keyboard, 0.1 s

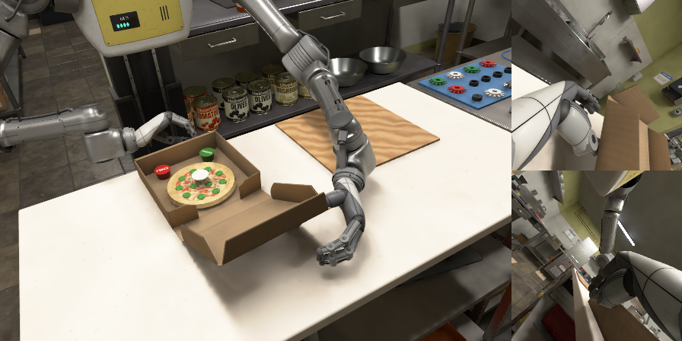R -221 545 896, 77 62 14, 52 -75 42, 0, tips 18 48 133, 26 59 136, 6 52 134, -11 56 131. L 57 509 476, -85 14 -51, -52 -13 84, 61, tips 12 -12 134, 25 -89 136, 7 -89 135, -11 -90 132. Base. Camera 579, -5 60 80, 100 8 0

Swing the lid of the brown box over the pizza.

R> d1 s1 L> a3 r7 w4 i2 j1
